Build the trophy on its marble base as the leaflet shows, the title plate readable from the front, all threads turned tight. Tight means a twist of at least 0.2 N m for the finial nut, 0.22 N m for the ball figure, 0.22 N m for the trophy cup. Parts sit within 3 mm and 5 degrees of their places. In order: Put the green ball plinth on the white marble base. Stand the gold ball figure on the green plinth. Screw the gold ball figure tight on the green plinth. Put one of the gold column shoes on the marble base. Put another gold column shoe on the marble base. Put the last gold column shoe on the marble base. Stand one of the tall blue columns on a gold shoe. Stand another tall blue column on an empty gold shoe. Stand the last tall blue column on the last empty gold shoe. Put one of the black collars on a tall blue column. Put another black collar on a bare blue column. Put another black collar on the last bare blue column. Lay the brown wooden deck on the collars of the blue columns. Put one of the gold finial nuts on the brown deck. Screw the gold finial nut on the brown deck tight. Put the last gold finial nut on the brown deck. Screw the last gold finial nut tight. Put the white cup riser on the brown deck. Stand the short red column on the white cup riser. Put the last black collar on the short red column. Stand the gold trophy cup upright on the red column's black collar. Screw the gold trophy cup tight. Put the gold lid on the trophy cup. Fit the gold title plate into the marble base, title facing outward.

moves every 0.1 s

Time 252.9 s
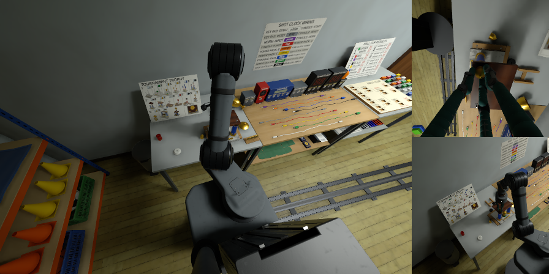C556 R517664386500600500417500555025e513549344 E483556

R500500500501557500500
R500500500500557500500
R500500500500556500500
R500500500501556500500
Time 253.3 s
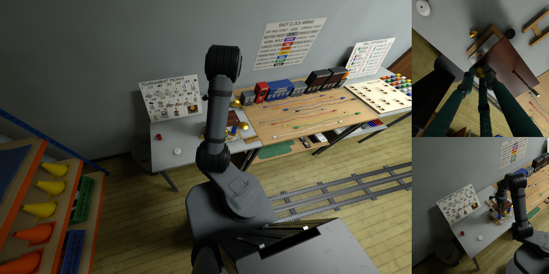C556 R517664386500600500487500599025e511550343 E483556

R500499500501557500500
R500499500500557500500
R500499500500557500500
R500499500500557500500
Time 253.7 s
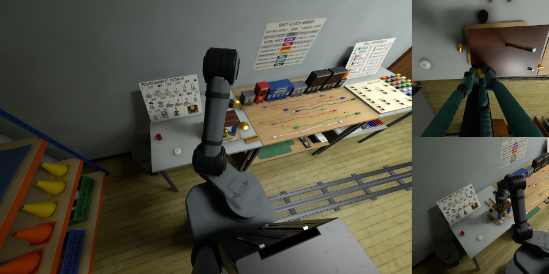C556 R517664386500600500567500574025e510551342 E483556

R500499500501557500500
R500499500501548500500
R500499500500526500500
hold
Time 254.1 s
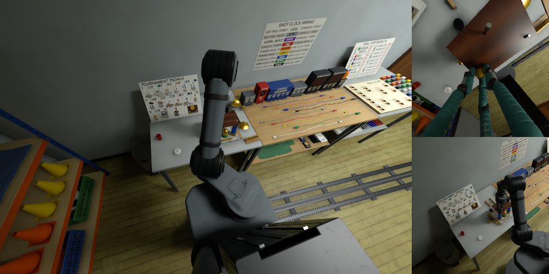C556 R517664386500600500596500528025e509552341 E483556

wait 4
R500500500
hold
hold
R500500500500500500510
R500500500500500500507
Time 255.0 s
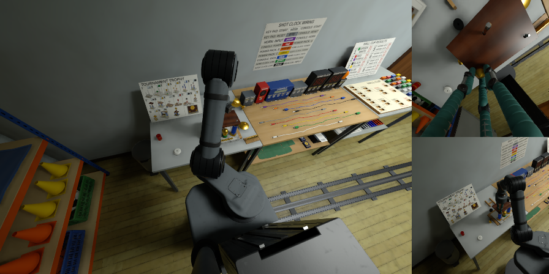C556 R517664386500600500596500528026e509552341 E483556

hold
hold
R500500500500491500500
R500500500500469500500
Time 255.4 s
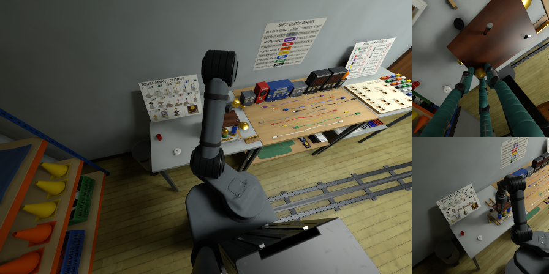C556 R517664386500600500594500533032e509552341 E483556

R500501500500450500500
R500501500500443500500
R500500500500443500500
R500500500500443500500
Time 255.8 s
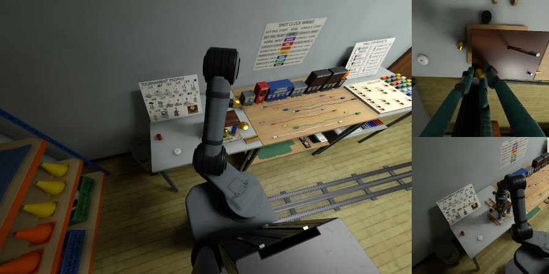C556 R517664386500600500542500591032e510551342 E483556

R500500500500443500500
R500500500500442500500
R500500500499442500500
R500500500500443500500
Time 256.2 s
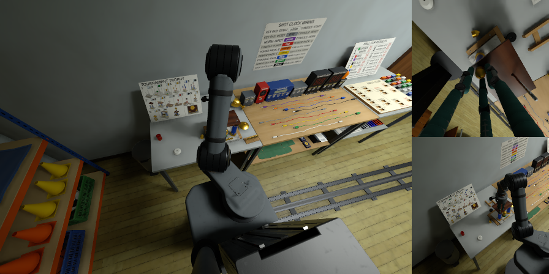C556 R517664386500600500457500590032e511550343 E483556

R500501500500443500500
R501500500500443500500
R500500500499443500500
R500500500500443500500
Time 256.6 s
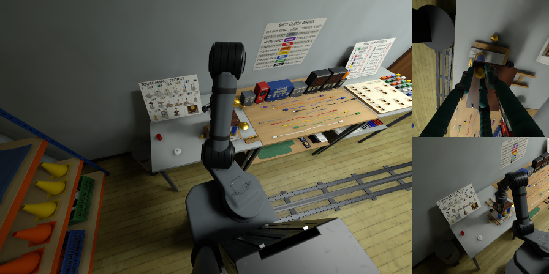C556 R517664386500600500403500526032e513549344 E483556

R500501500500442500500
R500500500500442500500e502500502
R500500500499443500500
R499500500499443500500
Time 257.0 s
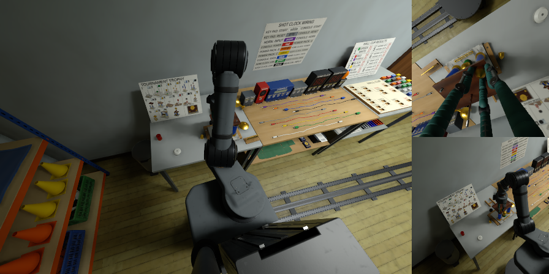C556 R517665386500600500418500443032e515548345 E483556

R500501500500443500500
R501501500500443500500
R500500500500443500500
R500500500500443500500
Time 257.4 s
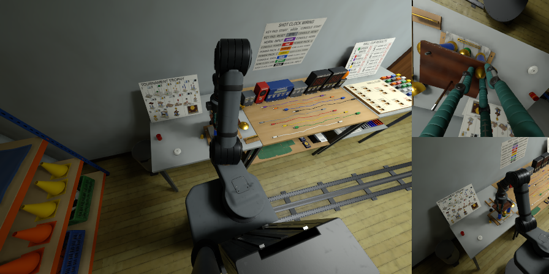C556 R517665386500600500490500400032e517547346 E483556

R500500500500451500484
R500500500500474500500
R500500500500493500500
hold
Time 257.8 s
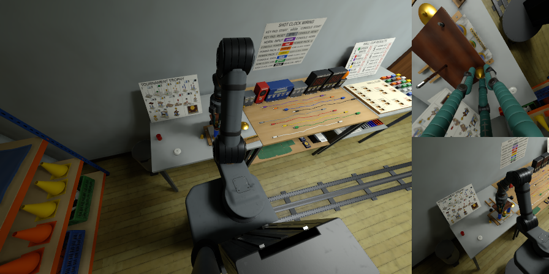C556 R517665386500600500535500406026e519547346 E483556

hold
R500500500500500500500
hold
hold
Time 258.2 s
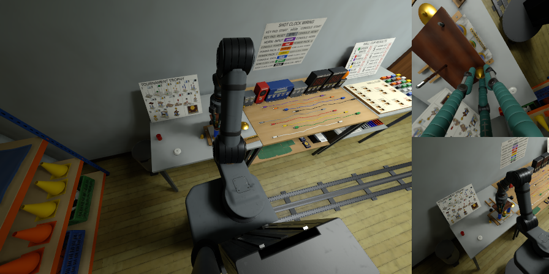C556 R517665386500600500535500406025e519547346 E483556

R500500500500509500500
R500500500500531500500
R500500500500549500500
R500500500500556501500
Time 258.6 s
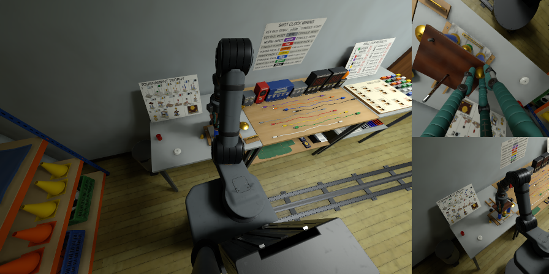C556 R517665386500600500494500400025e518547346 E483556

R500500500500557501500
R500500500500557500500
R500500500500556500500
R500500500500556500500
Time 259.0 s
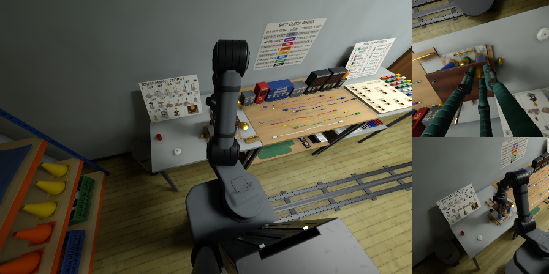C556 R517665386500600500421500439025e515548345 E483556

R500500500501557500500
R500500500501557500500
R500500500501557501500
R500500500501556500500
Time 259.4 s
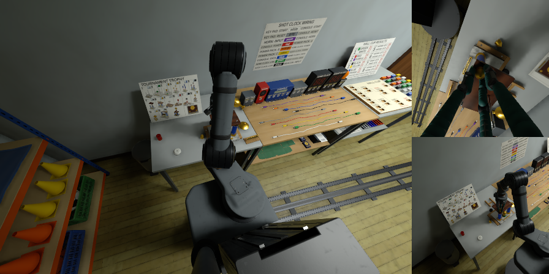C556 R517665386500600500402500521025e514549345 E483556

R500499500500556500500
R500499500500557500500
R500499500501557500500
R500499500501557500500
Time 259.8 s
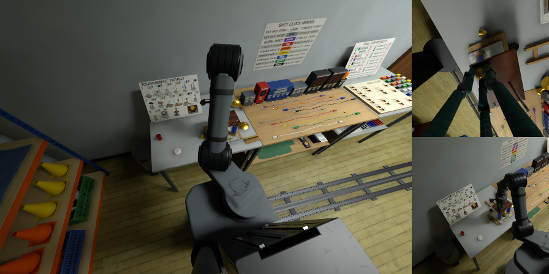C556 R517665386500600500451500587025e512550344 E483556

R500499500501556500500
R500499500501556500500
R500499500501557500500
R500499500500557500500
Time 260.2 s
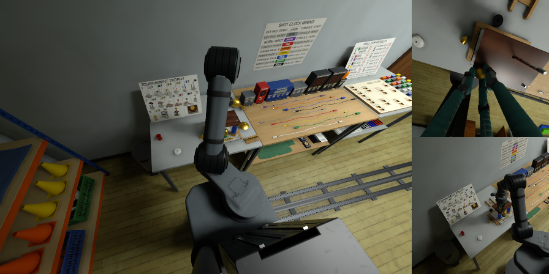C556 R517665386500600500534500594025e510551343 E483556

R500499500500557500500
R500499500501557500500
R500499500501548500500
R500499500500526500500
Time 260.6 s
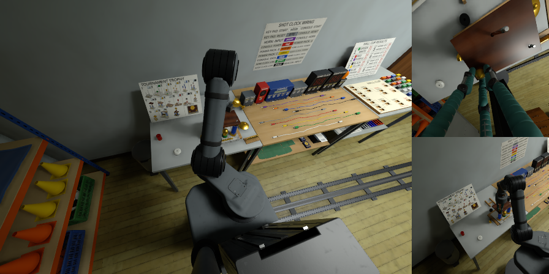C556 R517665386500600500591500540025e509552342 E483556

hold
hold
R500499500500500500510
R500499500500500500507
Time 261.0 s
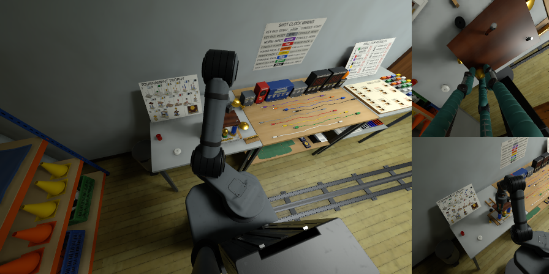C556 R517665386500600500594500534026e509553342 E483556

hold
hold
R500500500500498500500
R500500500500480500500
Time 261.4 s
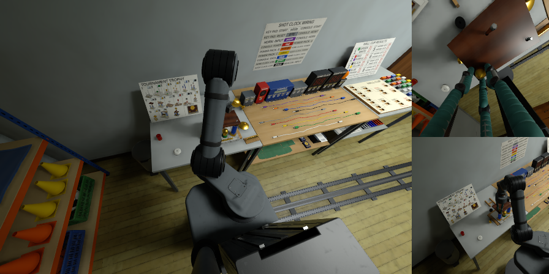C556 R517665386500600500594500535032e509552342 E483556

R500500500500456500500
R500501500500444500500
R500501500500441500500e501500500
R500500500500441500500
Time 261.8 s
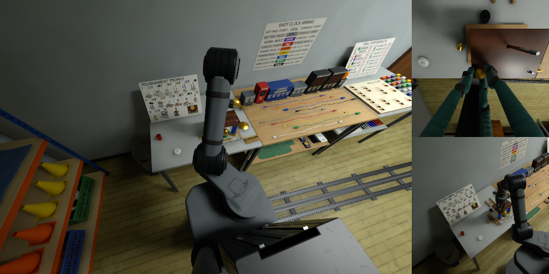C556 R517665386500600500544500590032e510552342 E483556

R500500499500441500500
R500500500500441500500
R501500501500441500500
R500500500500441500500
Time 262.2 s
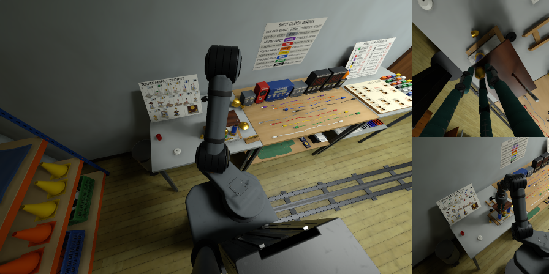C556 R517665386500600500458500591032e511550343 E483556

R500500500500441500500
R500500500500441500500
R500500500499441500500
R500500500499441500500
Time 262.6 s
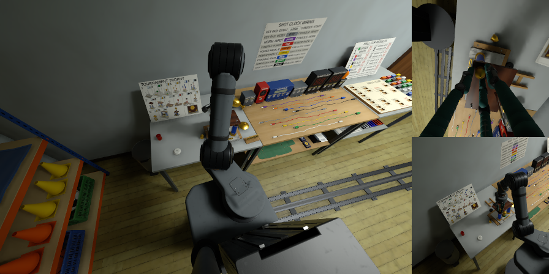C556 R517665386500600500403500524032e513549344 E483556

R500500500500441500500
R500500500500441500500
R500501500500441500500
R500501500500441500500
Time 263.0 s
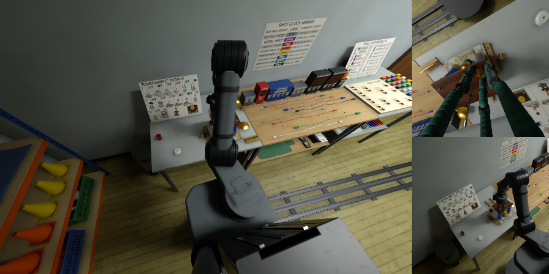C556 R517665386500600500421500439032e515548345 E483556

R500500500500441500500
R500499500500441500500
R500500499500443500484
R500501500500462500500
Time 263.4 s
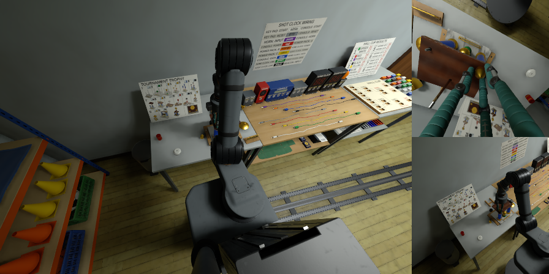C556 R517665386500600500497500400031e518547346 E483556

R500500500499485500500
hold
R500500500500500500500
hold
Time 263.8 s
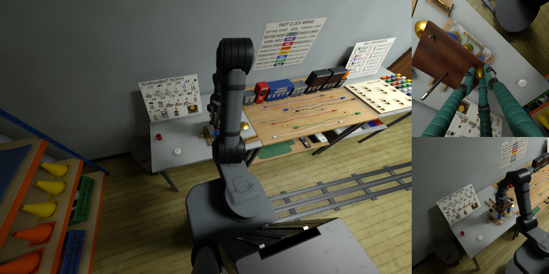C556 R517665386500600500510500401026e518547346 E483556

R500500500500502500500
R500500500500519500500
R500500500500542500500
R500500500500554500500
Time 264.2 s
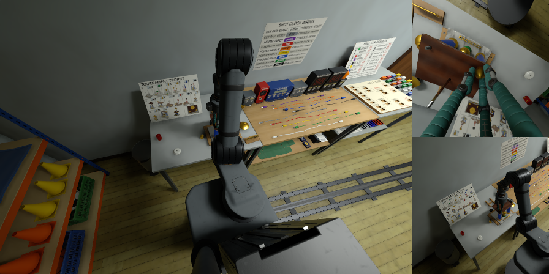C556 R517665386500600500479500402025e518547346 E483556

R500500500500556500500
R500500500500556500500
R500500500500557500500
R500500500500557500500
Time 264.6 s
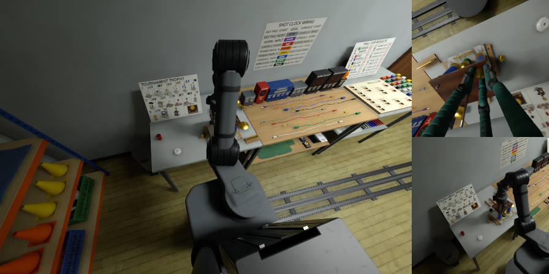C556 R517665386500600500413500451025e515548345 E483556

R500500500500556500500
R500500500501556500500
R500500500501557500500
R500500500501557500500
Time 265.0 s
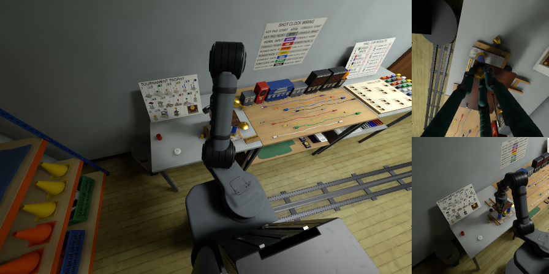C556 R517665386500600500406500534025e513549344 E483556

R500500500501557500500
R500500500501556500500
R500500500501556500500
R500499500501556500500
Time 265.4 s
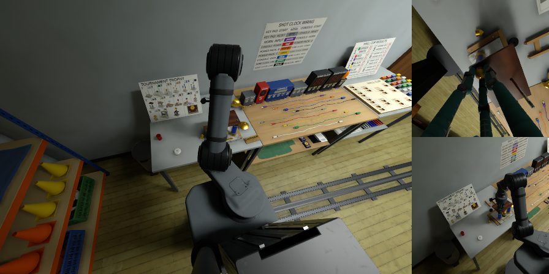C556 R517665386500600499464501593025e512550344 E483556

R500499500501557500500
R500499500501557500500
R500499500501556500500
R500499500501556500500
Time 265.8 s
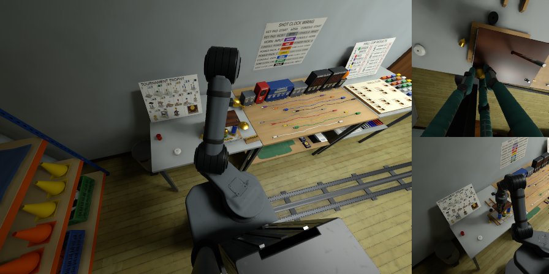C556 R517665386500600499546501589025e510551343 E483556

R500499500501556500500
R500499500501546500500
R500499500501532500500
R500499500500518500500
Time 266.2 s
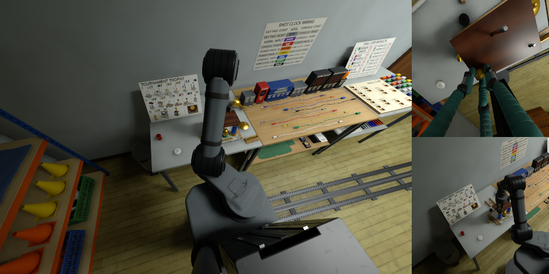C556 R517665386500600500591500541025e509552342 E483556

hold
hold
R500499500501502500517
hold
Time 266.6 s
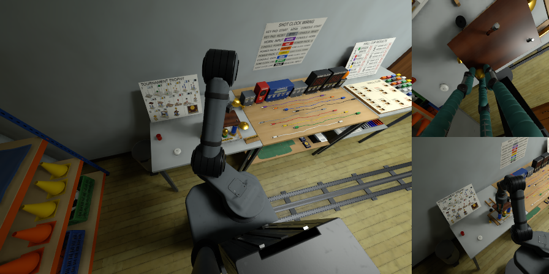C556 R517665386500600500593500536027e509552342 E483556

R500499500500501500500
hold
hold
hold
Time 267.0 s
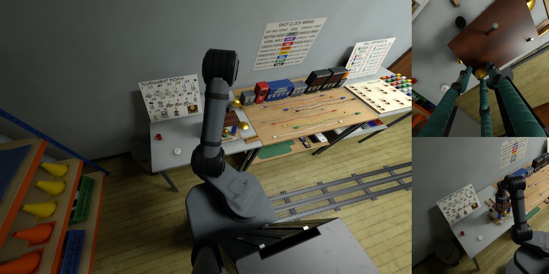C556 R517665386500600500594500535043e509552342 E483556

hold
R500491500500499500500
R499479500500497500500
R493477501500487500497
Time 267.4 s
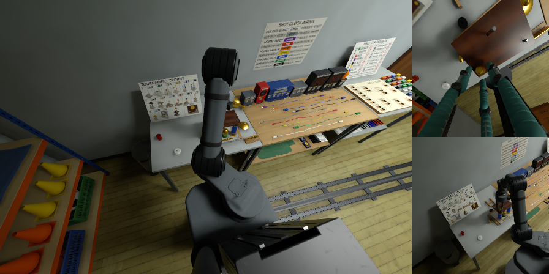C556 R516659386500600500592500539043e509550339 E483556

R486484501500475500500
R481494501500466500500
R479502501500462500500
R478506502500460500500
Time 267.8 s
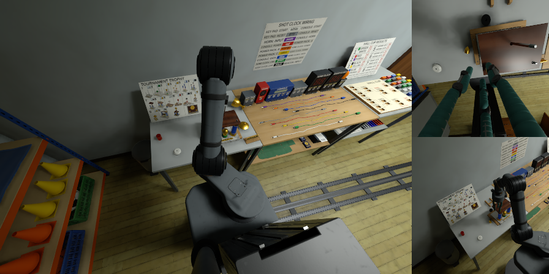C556 R508657386500600500560500580040e506549338 E483556

R478506502500460500500e489504504
R478506502500461500500e488504503
R478506501500461500500
R478506501500460500500
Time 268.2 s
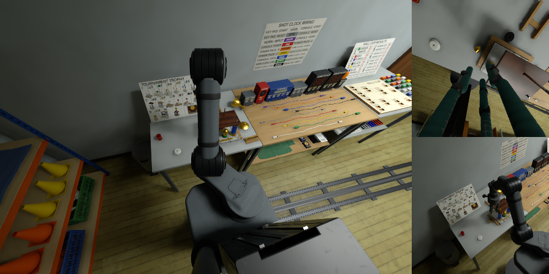C556 R499660387500600500504500600040e501550340 E483556

R479507502500461500500
R481514502500465500500
R484523501500471501500
R490536500500482501500
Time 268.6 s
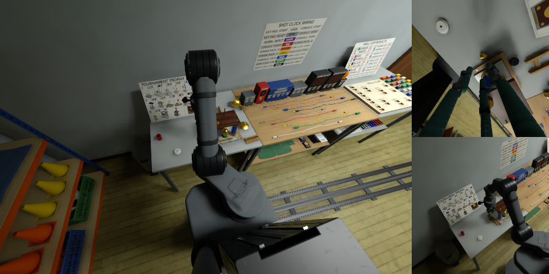C556 R491668388500600500457500590040e497553344 E483556

R497546501
R500551501
R500550500
R500542500
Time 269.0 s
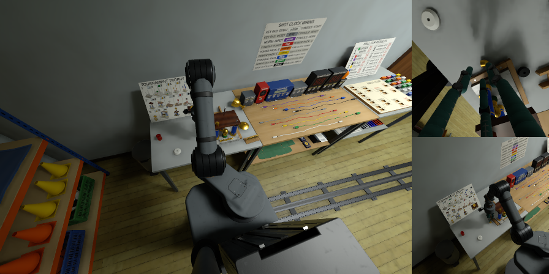C556 R490690387500600499454501589040e495565355 E483556

R500530500
R501516500
R501505500501500500500
R500501500
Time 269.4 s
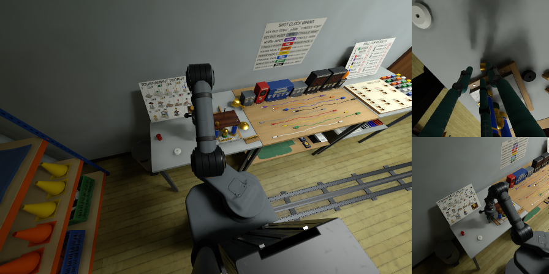C556 R491696388500600500454500589040e494570359 E483556

hold
R500500500
hold
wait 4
R500501500
